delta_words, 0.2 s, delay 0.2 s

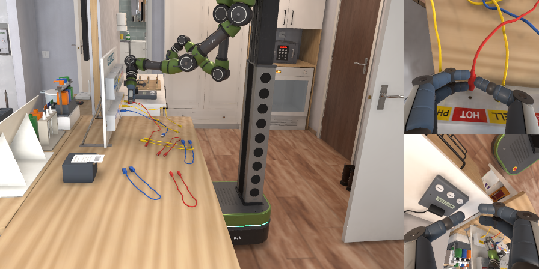R -215 396 2555, -18 94 -29, 84 0 -54, 21, tips 0 -20 130, 12 19 131, -12 19 131. L -389 520 2090, -2 100 -1, 13 0 -99, 6, tips 0 12 129, 12 -11 129, -12 -11 130. Base. Camera 1429, 1 31 95, 100 -5 0

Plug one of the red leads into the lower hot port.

R right 0 close 1t500500500i500500500m500500500 L left 13 near 2 tipleft 2 close 6t500490494i500508496m500507496 B500500500
